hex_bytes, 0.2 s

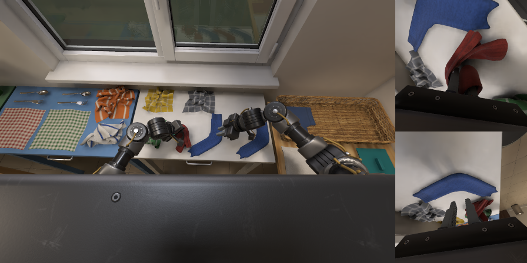R 110 714 344, -51 85 15, -29 0 -96, 21. L -89 757 360, 33 88 34, -78 45 -44, 11. Base. Head 0 64. Camera 1604, 0 90 44, 100 0 0

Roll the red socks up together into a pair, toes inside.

800800800800800800CDF80181B821800800800D6E800800800800800
